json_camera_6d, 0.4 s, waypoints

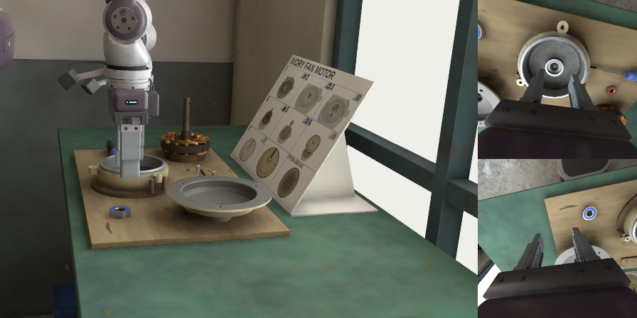R -175 8 993, -5 96 27, -29 -27 92, 54. L -209 -18 1258, -6 96 27, -29 -28 91, 45. Base. Camera 1238, 6 -96 -27
{"right": {"position": [-0.175, 0.008, 0.993], "rotation": [-0.956, 0.031, -0.292, -0.289, -0.274, 0.917], "gripper": 0.054}, "left": {"position": [-0.209, -0.018, 1.258], "rotation": [-0.954, 0.022, -0.301, -0.295, -0.280, 0.914], "gripper": 0.045}, "base": [0.000, 0.000, 0.000]}

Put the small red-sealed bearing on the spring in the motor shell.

{"right": {"position": [-0.175, 0.007, 0.994], "rotation": [-0.956, 0.030, -0.293, -0.290, -0.273, 0.917], "gripper": 0.054}, "left": {"position": [-0.217, -0.053, 1.398], "rotation": [-0.953, 0.019, -0.302, -0.295, -0.277, 0.915], "gripper": 0.045}, "base": [0.000, 0.000, 0.000]}
